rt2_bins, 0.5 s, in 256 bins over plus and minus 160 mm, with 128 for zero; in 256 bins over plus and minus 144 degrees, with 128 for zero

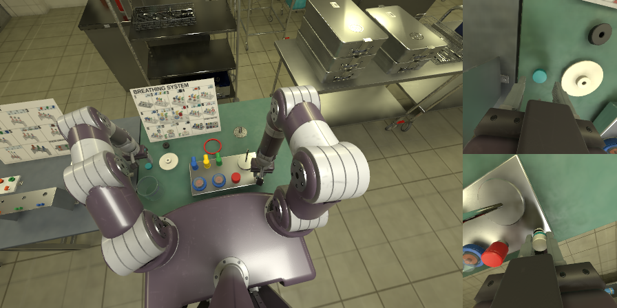R 287 -202 99, 1 0 -100, -26 -97 0, 27. L 480 350 63, 1 0 -100, -1 -100 0, 56. Base. Camera 6 -12 890, 46 -9 -88, -20 -98 0

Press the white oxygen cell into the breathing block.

0 125 131 105 128 128 128 207 126 128 94 128 128 128 103 128 128 128
